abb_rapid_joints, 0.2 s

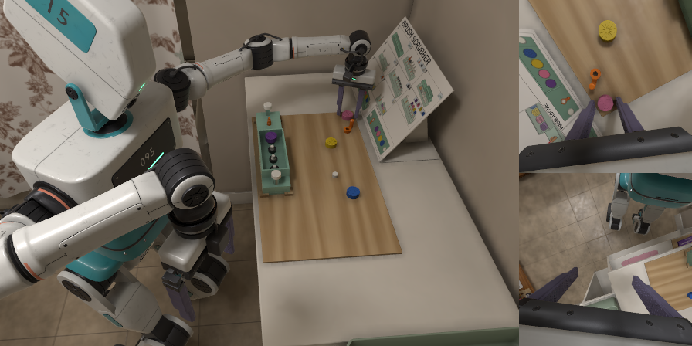R joints 142 38 -113 98 -49 96 -126, 400 -184 284, 0 0 -100, 0 100 0, 128. L joints 75 71 -66 48 -100 94 -107, 431 668 31, 0 0 -100, -99 -12 0, 49. Torso joints 274. Base. Camera 641 -458 926, -30 61 -73, 91 42 -2
T_ROB_R: MoveAbsJ [142.2,37.5,-113.4,97.9,-49.2,96.3,-125.8], vmax, fine, tool0;
T_ROB_R: g_MoveTo 128.0;
T_ROB_L: MoveAbsJ [74.5,71.1,-66.1,48.4,-99.7,93.6,-107.1], vmax, fine, tool0;
T_ROB_L: g_MoveTo 49.0;
Set_torso [274.1];
Set_base [0.0,0.0,0.0];

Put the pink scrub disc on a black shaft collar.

T_ROB_L: MoveAbsJ [73.7,71.1,-66.2,48.4,-99.3,92.8,-107.1], vmax, fine, tool0;
T_ROB_L: g_MoveTo 9.0;
Set_base [-0.1,0.0,0.0];
